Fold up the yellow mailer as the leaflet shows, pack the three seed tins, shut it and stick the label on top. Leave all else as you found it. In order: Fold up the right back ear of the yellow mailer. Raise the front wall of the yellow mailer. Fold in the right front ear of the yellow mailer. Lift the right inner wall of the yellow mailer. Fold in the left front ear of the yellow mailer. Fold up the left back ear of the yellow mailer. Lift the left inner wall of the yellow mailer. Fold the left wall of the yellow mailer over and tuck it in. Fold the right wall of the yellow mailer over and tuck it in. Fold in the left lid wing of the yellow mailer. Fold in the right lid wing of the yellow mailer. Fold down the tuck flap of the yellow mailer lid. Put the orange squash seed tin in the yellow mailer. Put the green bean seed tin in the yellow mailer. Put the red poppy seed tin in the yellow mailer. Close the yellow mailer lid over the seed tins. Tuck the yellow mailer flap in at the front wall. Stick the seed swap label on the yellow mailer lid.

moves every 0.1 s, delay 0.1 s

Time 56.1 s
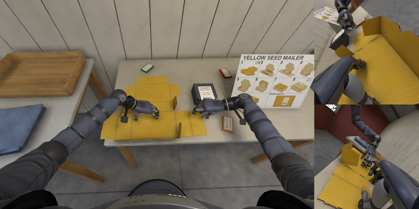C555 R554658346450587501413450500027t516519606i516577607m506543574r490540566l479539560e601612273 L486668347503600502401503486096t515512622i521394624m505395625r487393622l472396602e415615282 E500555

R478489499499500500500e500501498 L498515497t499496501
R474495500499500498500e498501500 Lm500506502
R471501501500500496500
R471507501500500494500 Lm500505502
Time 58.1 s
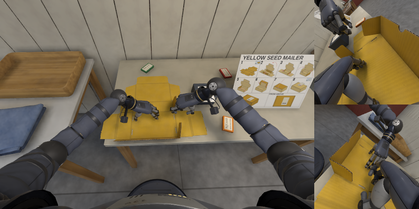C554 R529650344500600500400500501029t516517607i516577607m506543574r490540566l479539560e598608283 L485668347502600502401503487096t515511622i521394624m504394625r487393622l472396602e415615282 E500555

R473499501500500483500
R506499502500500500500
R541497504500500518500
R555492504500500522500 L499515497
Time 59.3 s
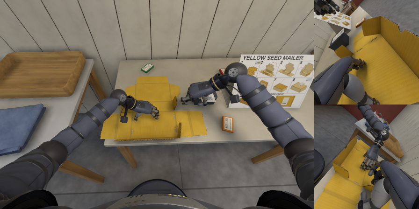C554 R541632345493600500400493501029t516517607i516578607m506543574r490540566l479539560e607602282 L486668347503600502401503487096t515510623i521394624m504394625r487393622l472396602e415615282 E500555

Lm500500502
R500501502 Lm500500501
hold
Lt501498500
hold
Lm500500501
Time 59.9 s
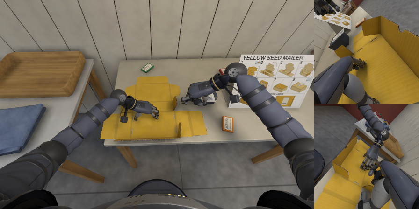C554 R541632345493600501400493501029t516517607i516578607m506543574r490540566l479539560e607602282 L485668347503600502401503487096t515510623i521394624m504394625r487393622l472396602e415615282 E500555

Lt502498501m500500501
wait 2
R502504502
R513517501499501500500 Lm500499502
R525532500499502500500
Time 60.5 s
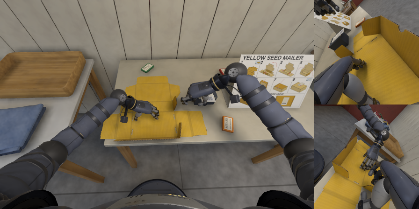C554 R541632345493600501400493501029t516517607i516578607m506543574r490540566l479539560e607602282 L486668347502600502401503487096t515510623i521394624m504394625r487393622l472396602e415615282 E500555

R531538499500502500500
R531539500 Lm500499501
R528540499500501502500
R524541497500500503500
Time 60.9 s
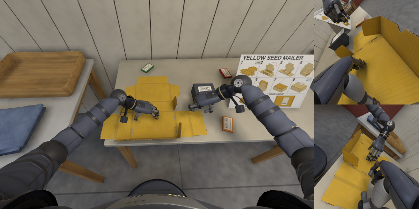C554 R553647344493600500400493503029t516517607i516578607m506543574r490540566l479539560e611604275 L485668347503600502401503487096t515510623i521394624m504394626r487393622l472396602e415615282 E500555

R519542496500499504500
R514540497500498504500 Lm499498501
R506535499500498503500
R498528500
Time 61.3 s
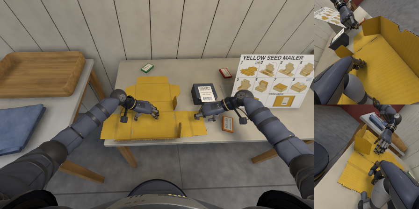C554 R562665342487599500401487502029t516517607i516578607m506543574r490540566l479539560e609607270 L485668347502600502401503487096t515510623i521394624m504394625r487393622l472396602e415615282 E500555

R492516501
R490505502
R490504501e499500501
R491504501t500499500
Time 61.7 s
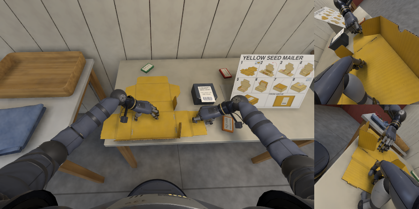C554 R560672342486599501401486501029t516517607i516578607m506543574r490540566l479539560e606610271 L485668347502600502401503487096t515510623i521394624m504394625r487393622l472396602e415615283 E500555

hold
Rt499500500
hold
Lm500497500
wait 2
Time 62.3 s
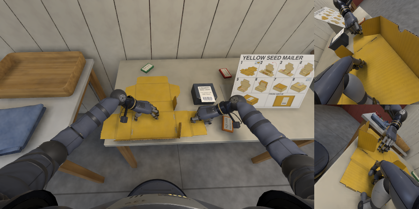C554 R558672342487599501401487501031t516515607i516578607m506543574r490540566l479539560e606610272 L485668347502600502401503487096t515510623i521394624m504394625r487393622l472396602e415615283 E500555

R497504500499500503500t499501499
R496503500499500507500t499502499 Lt503498500
R496502501500500510500
R495501501500500511500 Lm501497501
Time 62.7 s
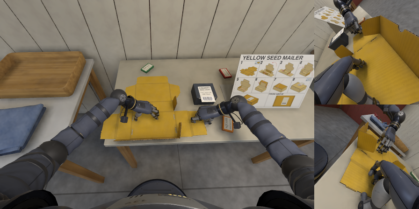C554 R558671342483598501402483502031t516515607i516578607m506543574r490540566l479539560e606610271 L485668347502600502401502487096t515510623i521394624m504394625r487393622l472396602e415615283 E500555

R495500501499500512500
R496497501499499514500
R496494501500499514500t500503499 Lm500498502
R495490501500500513500 Lt502498501
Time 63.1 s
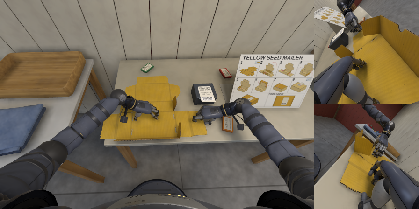C554 R558670342467594501406467502031t515515607i516578607m506543574r490540566l479539560e604611271 L485668347502600502401502487096t516510622i521394624m505394625r487393622l472396602e415615282 E500555

R493486501500499511500 Lm499497502
R491484501500499509500t500504498
R490489501499499507500t500505498
R491496501
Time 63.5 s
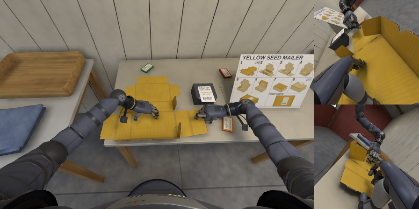C554 R558665342454589502411454501031t516514607i516578607m506543574r490540566l479539560e604612270 L485668347503600502401503487096t516511622i521394624m504395626r487393622l472396602e414615282 E500555

hold
Lm500495500
hold
hold
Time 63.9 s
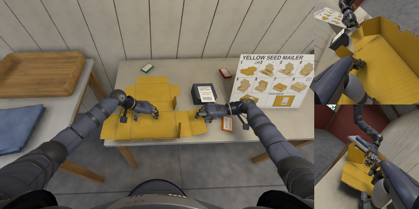C554 R557662342451587501413451502029t516517607i516578607m506543574r490540566l479539560e604612270 L485668347503600502401503487096t515510623i521394624m504394626r487393622l472396602e414615282 E500555

Lm499495500
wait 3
Rt501502500
Lm500495500
Rt500502500
R491501501 Lm500494500
R488495500t500502499
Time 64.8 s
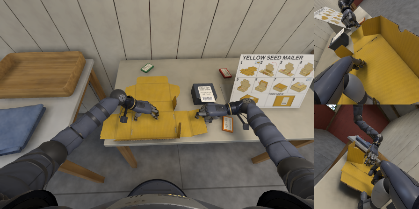C554 R557662342451587501413451501030t516516607i516578607m506543574r490540566l479539560e604612270 L485668347502600502401503487096t515510623i521394624m504394625r487393622l472396602e414615282 E500555

R484488500 Lm499494500
R479485500t500503499
R475487500
R472490500
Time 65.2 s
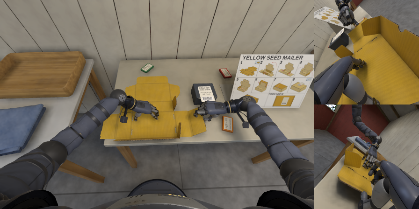C554 R554656342451587501413451501029t516517606i516578607m506543574r490540566l479539560e605612269 L485668347502600502401502487096t515510623i521394624m504394625r487393622l472396602e414615282 E500555

R470494500499500500500
R468500500499500498500t500498501e495504501
R468506500499500496500
R470510500499500494500t500495501 Lm500495501
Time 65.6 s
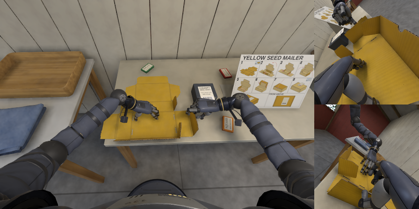C554 R542652341452588501412452501025t516521605i516578607m506543574r490540566l479539560e604613269 L485668347502600502401502487096t515509623i521394624m504393625r487393622l472396602e415615283 E500555

R479511500500500495500t500494501 Lt503499500
R506504502500500499500t500497501 L499515497t503499500
R530503503500500503500
R539511504500500505500 L500515497
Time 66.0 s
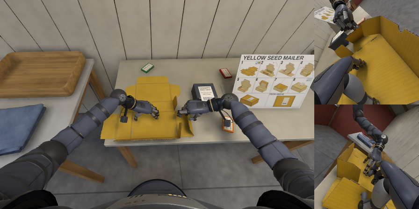C554 R537655340458591501409458501030t516515607i516578607m506543574r490540566l479539560e603613269 L486668347502600502401502487096t516509623i521394624m504393625r487393622l472396602e415615282 E500555

R532520503500500505500
R508526502499500504500 Lm499496500
R487523501t500501499
R481503501500500494500
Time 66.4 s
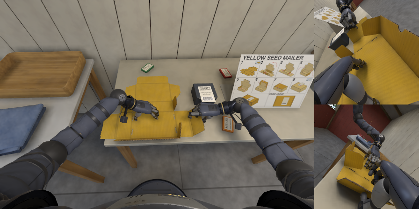C554 R547662341452588501412452502031t516515607i516578607m506543574r490540566l479539560e602614269 L485668347502600502401503487096t516510622i521394624m504393626r487393622l472396602e415615282 E500555

R482482501500500485500
R481475501499500481500t500501500
R476476502499500481500 L499515497
R472479501499499480500t500502499
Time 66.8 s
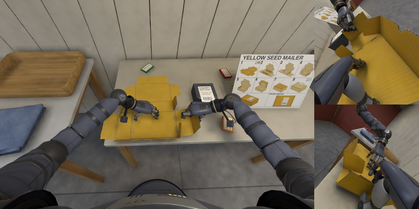C554 R541659340465594501406465501031t516515607i516578607m506543574r490540566l479539560e604612270 L485668347502600502401502487096t516510622i521394624m504393625r487393622l472396602e415615282 E500555

R469483501499500479500
R467488501499500479500t500503499
R465493501499500479500t500504499
R465499501498501479500
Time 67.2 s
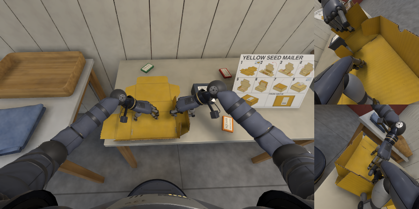C554 R529649340501600501400501501031t516514607i516578607m506543574r490540566l479540559e601608282 L485668347502600502401502487096t515510622i521394624m504394625r487393622l472396602e415615283 E500555

R474502501498501485500l499499500
R509501503499500503500
R542497504500500519500t500503498
R555492504500501522500t499502499l500499500
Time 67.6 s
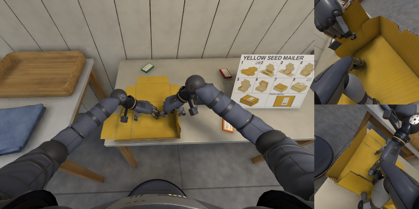C555 R523648339518598500402518501029t516516607i516578607m506543574r490540566l478539559e595607288 L486668347502600502401502487096t516509623i521394624m504393625r487393622l472396602e416614282 E500555

R547483504500500517500
R527467504500500509500t500498500
R510459503t500498501l500501500 Lm499496501
R503473503
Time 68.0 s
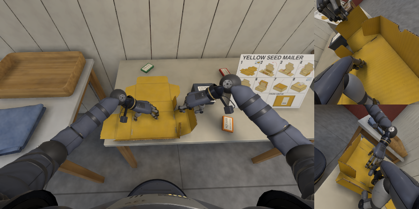C554 R540639340493600501400493501028t516518606i516578607m506543574r490540566l478538559e609603278 L485668347502600502401502487096t515510622i521394624m504394625r487393622l472396602e415615282 E500555

R501493502
Rt500499500l501500500
hold
hold
